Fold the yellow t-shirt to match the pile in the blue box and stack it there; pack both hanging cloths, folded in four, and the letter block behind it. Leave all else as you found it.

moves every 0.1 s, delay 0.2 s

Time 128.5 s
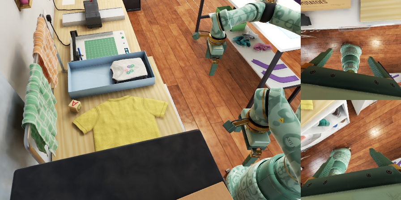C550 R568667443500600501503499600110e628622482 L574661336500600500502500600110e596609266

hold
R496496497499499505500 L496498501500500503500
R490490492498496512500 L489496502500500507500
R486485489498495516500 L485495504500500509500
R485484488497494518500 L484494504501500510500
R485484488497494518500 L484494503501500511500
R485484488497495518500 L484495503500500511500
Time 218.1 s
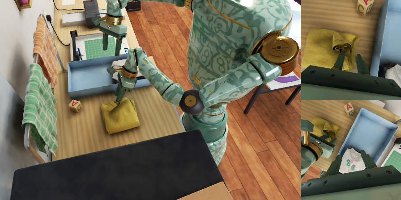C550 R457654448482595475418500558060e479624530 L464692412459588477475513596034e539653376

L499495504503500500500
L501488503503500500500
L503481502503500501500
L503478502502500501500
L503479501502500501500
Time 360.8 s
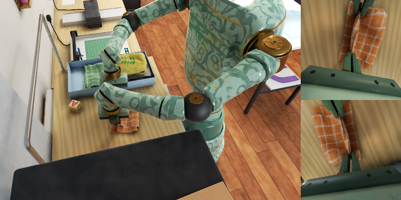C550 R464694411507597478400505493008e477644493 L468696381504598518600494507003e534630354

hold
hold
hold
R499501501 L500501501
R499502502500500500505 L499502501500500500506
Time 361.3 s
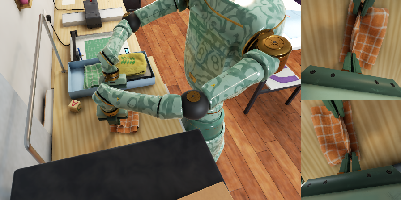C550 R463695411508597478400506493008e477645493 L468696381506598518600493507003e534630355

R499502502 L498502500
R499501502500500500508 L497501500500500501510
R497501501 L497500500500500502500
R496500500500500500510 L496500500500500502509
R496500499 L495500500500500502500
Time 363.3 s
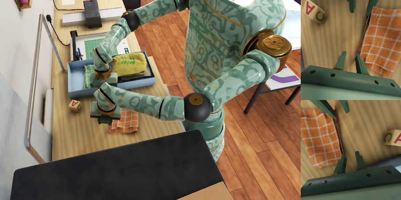C550 R451692411496597477400494494028e477642492 L455693380477596516597522506030e536631353

R505484501500500504500 L501483499
R502495500 L501494500
L500499501501500500500
hold
R501499501500501500504 L502499500
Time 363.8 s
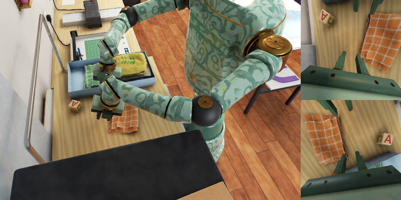C550 R453683411488596477401486494028e475638494 L455684379469594516595531506030e540626346

R504498502501507499500 L508493499500500502500
R506497503502514498500 L514487499499500503503
R508496503502517498500 L517484498499499504500
R508497503502517498503 L517484498500499504500
R507498503502516497500 L517486499500500504500
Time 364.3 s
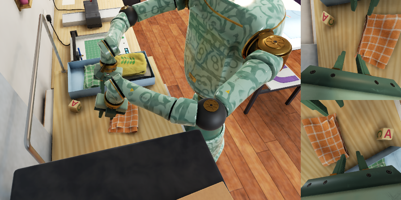C550 R455682412486597481401488511032e474636493 L459680378464592515593535507033e545624340

R507498503502516497500e500497495 L517486499500500503500
R508499504503517497500 L516486499500500503500
R508500504503517498505 L516487499500500504504
R507499503502517498500 L516488499500500504500
R507499503502517497500 L516489499500500503500
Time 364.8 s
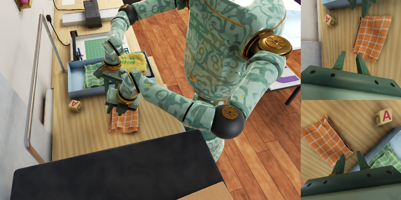C550 R459682414486598490409491541040e474634491 L468672378457589514590542507037e554621332

R507500503502517497500 L516490499500500503500
R507500503502517498500 L516491499500500504503
R508500502500517497500 L516492498500500504500
R509502502497516497500 L516493498500500503500
R508504502496516497500 L515495499500500503500
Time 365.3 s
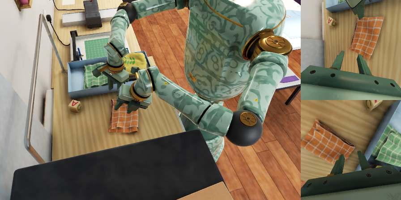C550 R463682415488599496427494568040e474630489 L477667377451586514587549507040e563620327

R509506502496517496500 L515495500500500502500
R509508501496516497500 L515496499500500501500
R509510501496516497500 L515496498500500501503
R508511501496517497500 L515496499501501502500
R507510501496517497500 L515496499501501502504
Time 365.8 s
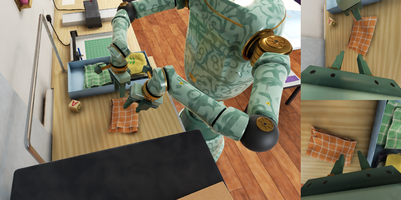C550 R467686415492599491452504587040e474632492 L485664376447584514585552507041e570619323

R507511501495516497500 L515496499
R506511501495516497500 L515496499501500501500
R504510501496516497500 L515497499501501502500
R503509500496515497500 L515497499500501502500
R502509499498509498500 L514498499500500502500
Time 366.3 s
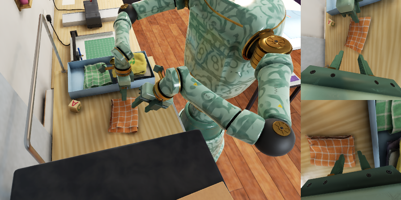C550 R470692416494599485482513597040e474636496 L493662375445582516583555507045e579619320

R501508500499503499500 L514498499501500501503
R500508501 L514498498501501501500
R500508501 L514498499501501502505
R500507500 L514498499
R500507500 L513499499500500501500
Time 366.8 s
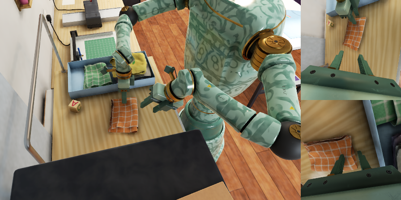C550 R471697416494598484490516598040e475640497 L501661374442580517581558507045e588619318

L507500500500500501500
L502500500
hold
hold
hold
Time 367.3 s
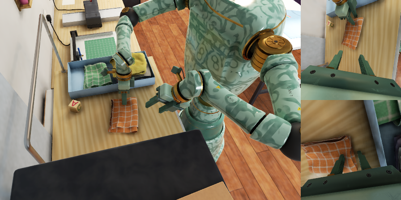C550 R471699416494598484490516598040e475640497 L504661374441579517581559507050e592619318

hold
R501502499499500500497
R501502498498500500492
R501502497497500500500
R500501496497500500494
R500501495497500499500
R500501495496500500492e503508503
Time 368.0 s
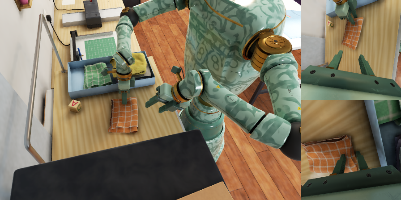C550 R471699415494598481490518598028e476641497 L504661374441579517581559507050e592619318

R500501496496500500500
R501501497496500500496
R501501496496500500500
R501501496496500500494
R500501496496500499500
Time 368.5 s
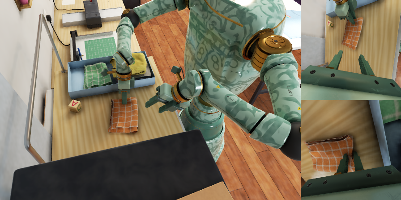C550 R471699413495597475490524597017e476644499 L504661374441579517581559507050e592619318

R500501496496500499495
R500501497496500500500
R501500498496500500500
R500501499496500500500
R500501499496500500500
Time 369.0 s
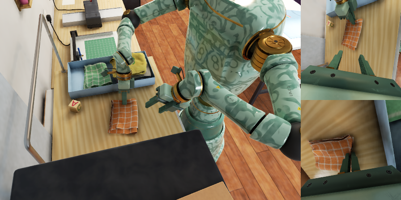C550 R471699412496595469490531595005e477646501 L504661374441579517581559507050e592619318

hold
hold
hold
R500501499
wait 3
R500496498
R500490497
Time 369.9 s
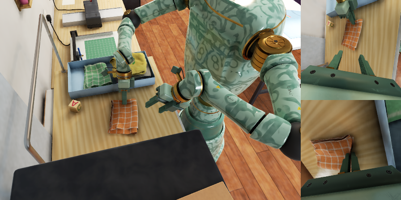C550 R471699412496594465490534594005e477647503 L504661374441579517581559507050e592619318

R500486496500500500495
R501484496 L501499501
R501482496
R500480495
R500479494502500500500
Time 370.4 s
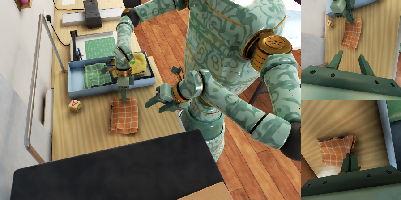C550 R471692410496594465491534594003e476643501 L504661374441579517581559507050e592619318

R499478493503500501500
R498476492504499501500
R498474490504499501500
R498472488503500501500
R498472488503500502500
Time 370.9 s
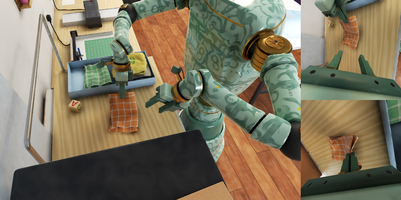C550 R470679405495595471489529595003e474633493 L504661374441579517581559507050e592619318

R499481492
hold
hold
hold
hold
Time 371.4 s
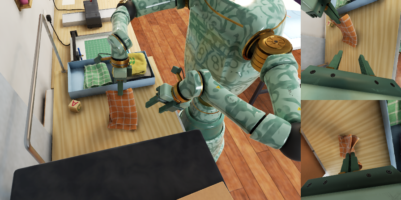C550 R470671402494596473489526596003e473627488 L504661374441579517581559507050e592619318

hold
hold
R495490501501499500500
R491480502502498501500
R490477503502498501500
R490480505501498501500
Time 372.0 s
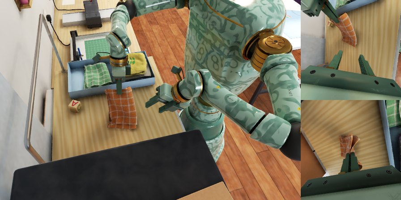C550 R468667402493596474487525596003e473624488 L504661374441579517581559507050e592619318

R488483507501498502500
R487486509502498502500
R486490510502498501500
R486494511501498501500
R484498514501498502500
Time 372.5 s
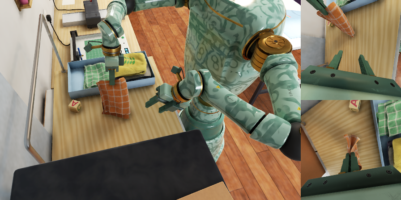C550 R462659405492597477483522596003e472619489 L504661374441579517581559507050e592619318

R482499517
R480501521500499501500
R477502525500498501500
R477503528500498501500
R478503530500499502500
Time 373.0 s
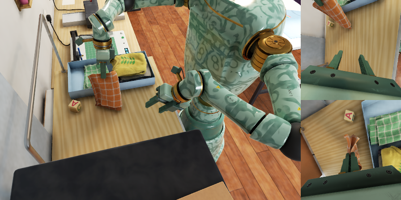C550 R450659416491597477479521596003e471620498 L504661374441579517581559507050e592619318

R481503529500499502500
R485504527500498501500e501509522
R489506525
R491508523499500500500
R492509521
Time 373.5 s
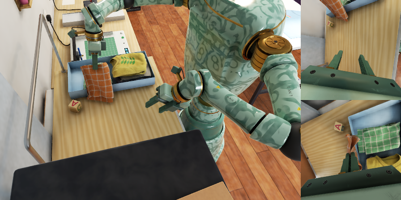C550 R441661430489597476477521595003e471622508 L504661374441579517581559507050e592619318

R493512521499499501500
R494515520499499501500
R494517519
R494516519499500500500
R494516519
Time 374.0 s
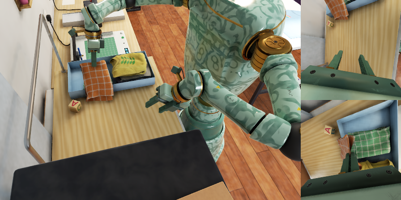C550 R437669442489596475476522594003e473628521 L504661374441579517581559507050e592619318

R495516517499500500500
R496515517499499500500
R496513517499499501500
R496512516499500500500
R496511516499501500500
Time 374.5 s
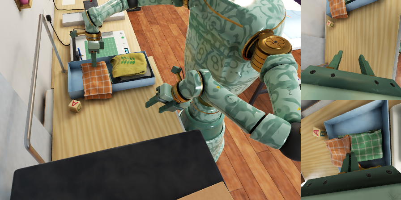C550 R434677452489596473475524594003e476633529 L504661374441579517581559507050e592619318

R496511515499500500500
R497511515499500500500
R497510514498500500500
R497510513
R497509512499500500500
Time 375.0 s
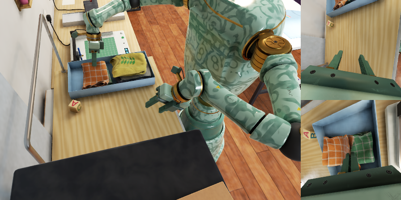C550 R431683460489595470475527593003e479635535 L504661374441579517581559507050e592619318

R499506508
hold
hold
hold
hold
R500502503499500499500
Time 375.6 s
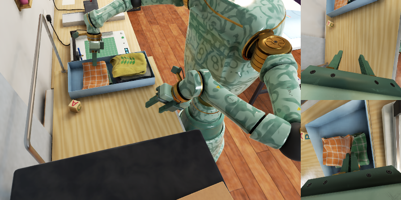C550 R431686463489595469476527593003e481636538 L504661374441579517581559507050e592619318

R499504507
R499505509499499498500
R499506509498499498500
R499506508
R500505508499500499500
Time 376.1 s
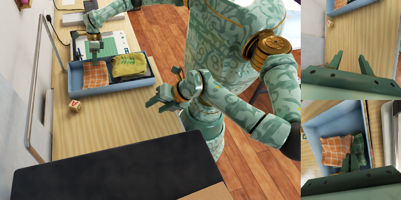C550 R430688466492594468475529592003e481637539 L504661374441579517581559507050e592619318

R500505508499500498500
R499505508
R499503505499500500500
hold
hold
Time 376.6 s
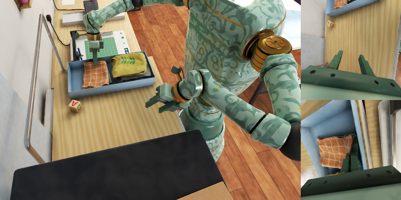C550 R430691470494594466476532592003e483638541 L504661374441579517581559507050e592619318

hold
R501500498500499500510
R502499496500499499513
R502499495
R502498496500500500508
R501498497
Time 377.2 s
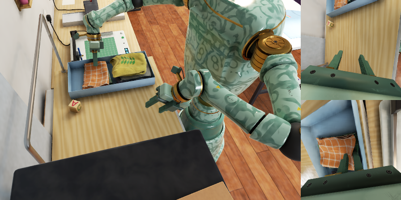C550 R430691470495594465476532591016e483638541 L504661374441579517581559507050e592619318

R501497498500500501503
R500494499500500502500
R499489500500499504504
R498482500500498505500
R498477500500498504503
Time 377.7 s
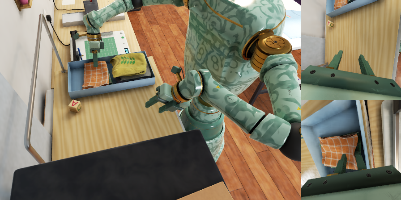C550 R430689468493594465475532591031e483637541 L504661374441579517581559507050e592619318

R498473500500499504500
R498472499500499504500
R498482500501499503500
R499494500
hold
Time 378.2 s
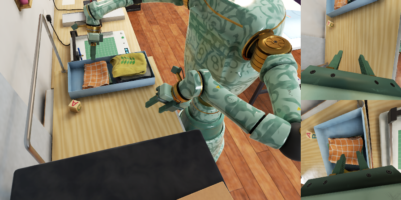C550 R429676468486593465470529591034e482632542 L504661374441579517581559507050e592619318

hold
R499496492500496502504
R497492483501491503508
R496491479501490504500
R496493478501490505504
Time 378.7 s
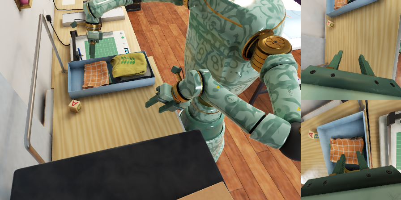C550 R428675465485593465465528589042e480633539 L504661374441579517581559507050e592619318

R496494479501490505500
R497495478501490505504
R497497478501490504500
R496498477502490504504
R496498477502491505500
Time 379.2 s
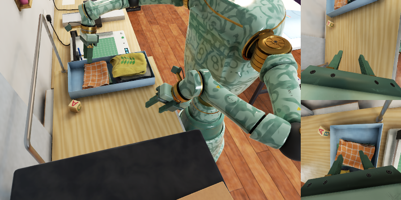C550 R426672453485592464446522581050e476633529 L504661374441579517581559507050e592619318

R496498477501491505504
R496499476501490505500
R496499476501490505500
R496500475500490505500
R496502475499490505500
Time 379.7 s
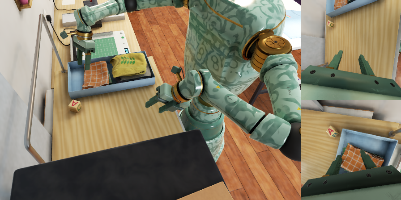C550 R424671440484592464430515570058e474634517 L504661374441579517581559507050e592619318

R496505474499490505500
R496507473499489505500
R496510473500489505500
R496512473500490505500
R496514472499490505500
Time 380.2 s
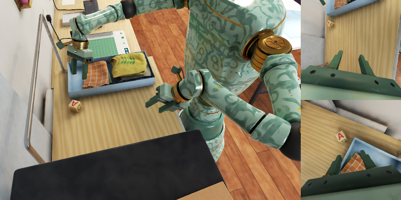C550 R421674426484590460416509554058e473636503 L504661374441579517581559507050e592619318

R496515472499490505500
R495516471499490505500
R496516473499490505500
R498509484500494503500
R499502495
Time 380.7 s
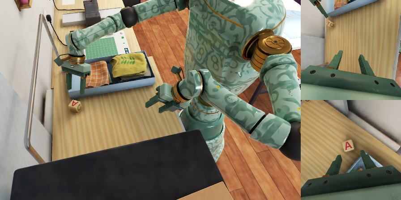C550 R419683410485589456407502536058e476637486 L504661374441579517581559507050e592619318

hold
hold
R500509496
R500518493500500501497
R501519492
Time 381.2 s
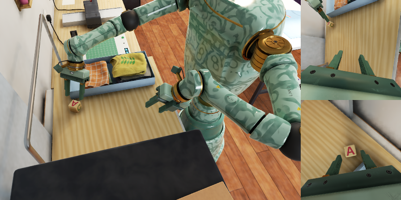C550 R418685407484588456406500533058e477637483 L504661374441579517581559507050e592619318

R501516494
R500513496
R500511496
R500507497
R500504498
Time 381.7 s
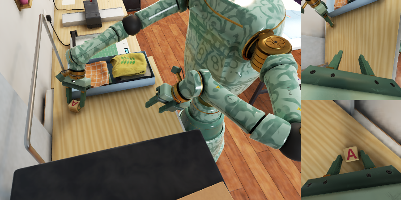C550 R418693404484588456406499533055e480639478 L504661374441579517581559507050e592619318

hold
hold
R501499500500500500476
hold
hold
